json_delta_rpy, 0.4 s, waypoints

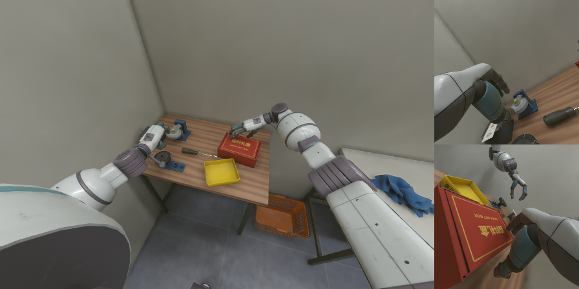R 798 141 87, 8 48 -87, -60 72 34, 103, tips 21 -4 153, 30 120 155, 6 120 154. L 541 477 175, 62 23 -75, -74 -16 -66, 43, tips 21 -26 153, 30 -89 155, 5 -89 154. Base. Head 22 46. Camera 139 30 680, 65 26 -72, 37 -93 0

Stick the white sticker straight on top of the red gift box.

{"right": {"position": {"x": 0.0, "y": 0.3, "z": -0.3}, "thumb": {"thumb_x": 0.1, "thumb_y": -0.2, "thumb_z": 0.0}, "index": {"index_x": 0.0, "index_y": 0.0, "index_z": -0.2}, "middle": {"middle_x": 0.0, "middle_y": -0.3, "middle_z": 0.0}}, "left": {"position": {"x": -24.3, "y": 146.0, "z": -49.5}, "rotation": {"roll": 1.4, "pitch": 0.7, "yaw": 0.0}, "thumb": {"thumb_x": -0.2, "thumb_y": 0.1, "thumb_z": 0.0}, "index": {"index_x": 0.0, "index_y": 0.2, "index_z": 0.0}, "middle": {"middle_x": 0.0, "middle_y": -0.1, "middle_z": 0.0}}, "base": {"forward": 0.0, "left": -0.1, "turn_left": 0.0}}
